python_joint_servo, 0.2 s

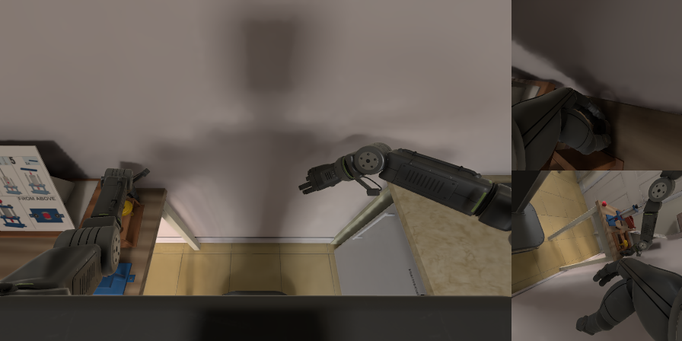R joints 46 57 -75 102 90 -45 -85, 450 -181 193, 37 2 -93, -31 95 -10, 60, tips 13 3 104, 20 75 106, 5 76 105, -9 34 55, -18 33 50. L joints 25 20 3 39 -5 -49 46, 500 466 18, -16 -10 -98, -57 -80 18, 21, tips 12 -21 104, 20 -54 106, 5 -56 105, -8 -33 49, -17 -33 44. Torso joints 933. Base. Head 0 57. Camera 124 0 790, 54 0 -84, 0 -100 0
right.servo_j([0.809, 0.998, -1.305, 1.784, 1.573, -0.786, -1.482])
right.gripper.move(0.060)
right.move_thumb(0.013, 0.003, 0.104)
right.move_index(0.020, 0.075, 0.106)
right.move_middle(0.005, 0.076, 0.105)
right.move_ring(-0.009, 0.034, 0.055)
right.move_little(-0.018, 0.033, 0.050)
left.servo_j([0.440, 0.357, 0.059, 0.682, -0.095, -0.862, 0.803])
left.gripper.move(0.021)
left.move_thumb(0.012, -0.021, 0.104)
left.move_index(0.020, -0.054, 0.106)
left.move_middle(0.005, -0.056, 0.105)
left.move_ring(-0.008, -0.033, 0.049)
left.move_little(-0.017, -0.033, 0.044)
torso.move(0.933)
base.move(0.000, 0.000, 0.000)
head.move(0.001, 0.999)

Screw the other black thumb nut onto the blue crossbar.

right.move_thumb(0.013, 0.003, 0.105)
right.move_middle(0.005, 0.077, 0.105)
right.move_ring(-0.009, 0.034, 0.054)
left.servo_j([0.409, 0.364, 0.068, 0.766, -0.080, -0.917, 0.790])
left.gripper.move(0.006)
left.move_thumb(0.014, -0.032, 0.101)
left.move_index(0.019, -0.045, 0.103)
left.move_middle(0.005, -0.051, 0.103)
left.move_ring(-0.009, -0.033, 0.049)
left.move_little(-0.017, -0.034, 0.044)
